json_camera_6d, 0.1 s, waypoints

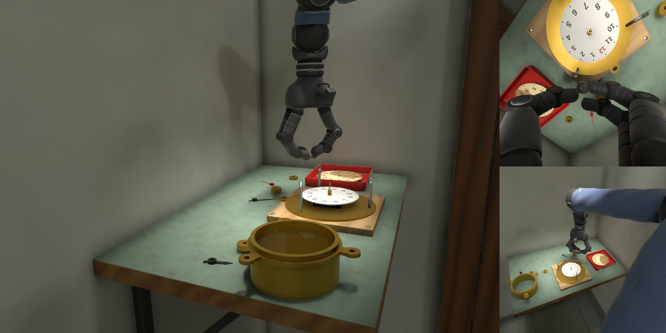R 135 -24 851, 3 97 25, -94 11 -32, 8, tips 0 -18 159, 15 17 161, -15 9 159. Base. Camera 279, -3 -97 -23
{"arm": {"position": [0.135, -0.024, 0.851], "rotation": [0.341, 0.224, -0.913, -0.940, 0.112, -0.324], "gripper": 0.008, "thumb": [0.000, -0.018, 0.159], "index": [0.015, 0.017, 0.161], "middle": [-0.015, 0.009, 0.159]}, "base": [0.000, 0.000, 0.000]}

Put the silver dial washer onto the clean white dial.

{"arm": {"position": [0.156, 0.001, 0.780], "rotation": [0.352, 0.206, -0.913, -0.936, 0.113, -0.335], "gripper": 0.000, "thumb": [0.000, -0.016, 0.157], "index": [0.015, 0.014, 0.159], "middle": [-0.015, 0.008, 0.159]}, "base": [0.000, 0.000, 0.000]}
